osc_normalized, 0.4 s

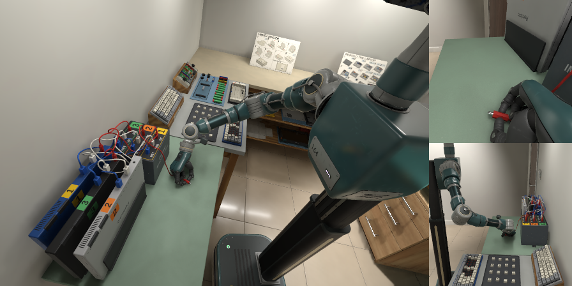R 423 -170 -4, -36 40 -84, 71 70 2, 0, tips 18 34 106, 19 56 108, 6 43 68, -10 40 60, -21 40 54. Base. Camera 440 329 716, -14 -72 -68, -99 4 16

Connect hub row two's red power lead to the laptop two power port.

[0.000, 0.000, 0.000, 0.000, 0.000, 0.000, 0.83, -0.005, -0.063, 0.024, -0.016, 0.084, 0.025, 0.000, -0.001, 0.040, -0.001, -0.007, 0.029, -0.001, 0.002, 0.018, 0.000, 0.000, 0.000]
